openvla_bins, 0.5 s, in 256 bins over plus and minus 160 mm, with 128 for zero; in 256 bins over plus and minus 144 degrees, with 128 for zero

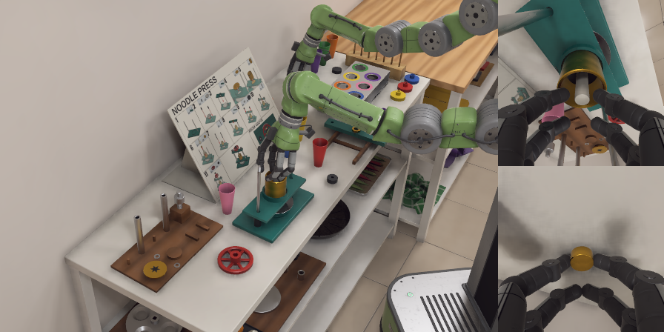R 161 -319 2342, -35 73 59, -3 62 -78, 21, tips 18 -17 147, 18 20 147, -18 8 144, -18 -7 143. L 59 16 1713, -28 83 48, 44 56 -70, 25, tips 18 20 146, 18 -20 146, -18 -20 147, -18 20 146. Base. Camera 1216, 1 -79 -62

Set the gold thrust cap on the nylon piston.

130 120 89 128 128 128 13 128 125 128 128 133 129 128 132 130 128 125 130 137 112 90 128 128 128 51 128 128 128 128 128 128 128 128 128 128 128 128 128 128 128
